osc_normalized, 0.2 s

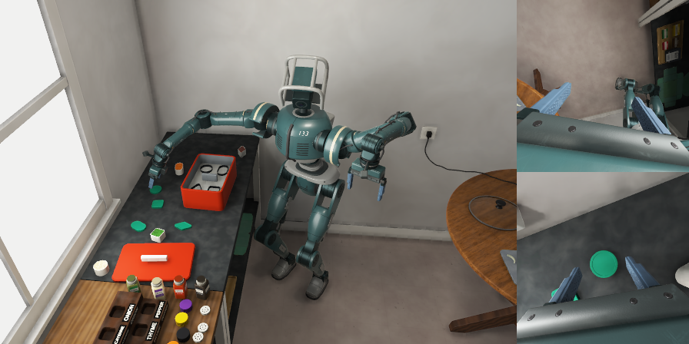R 508 -582 63, 13 -33 -94, -92 -40 1, 80. L 346 468 367, 0 0 -100, 0 -100 0, 110. Base. Camera 1560 914 1351, -64 -50 -58, -60 80 -2

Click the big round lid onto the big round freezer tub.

[0.001, 0.001, -0.009, 0.000, 0.000, 0.000, -0.45, 0.000, 0.000, 0.000, 0.000, 0.000, 0.000, -1.00, 0.000, 0.000, 0.000]
